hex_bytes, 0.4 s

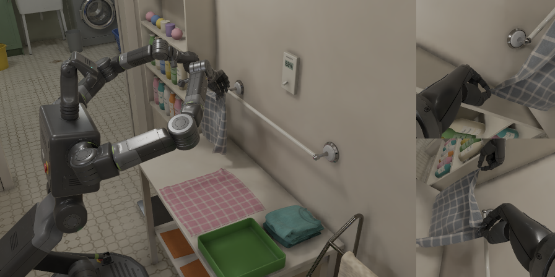R 32 754 1665, 46 87 16, -1 -18 98, 0, tips 16 43 122, 21 57 125, 5 55 124, -12 52 122, -28 53 109. L -77 753 1890, 24 91 33, -89 34 -29, 0, tips 15 -40 123, 16 -54 125, 6 -45 63, -10 -43 56, -22 -42 51. Base. Camera 1841, -1 50 86, 100 2 0

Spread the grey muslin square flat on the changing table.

7E77E47FB77B8376FAFFF8008008008008008008008008008008008008008008007F28007FC807812827FFF800800800800800800800800800800800800800800800800800800
